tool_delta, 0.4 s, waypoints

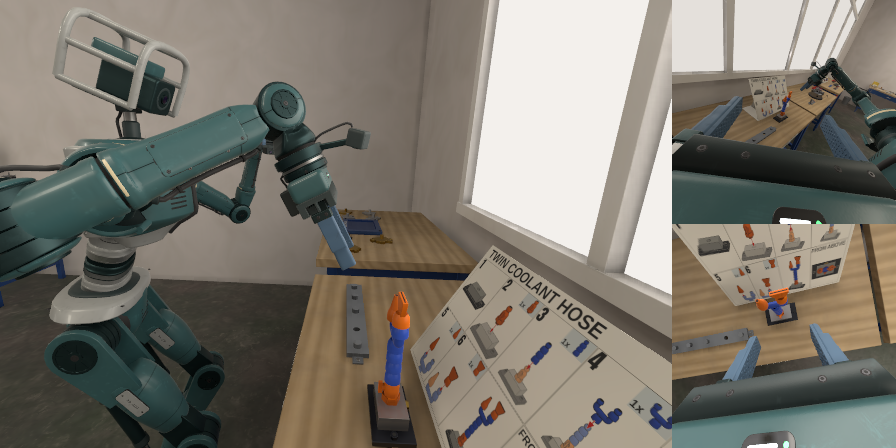R 18 144 430, 46 89 -1, -2 -1 -100, 70. L -177 -6 1035, 56 7 -83, -83 -4 -56, 110. Base. Camera 455, 1 24 97, 100 -3 0

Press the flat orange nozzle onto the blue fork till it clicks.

done
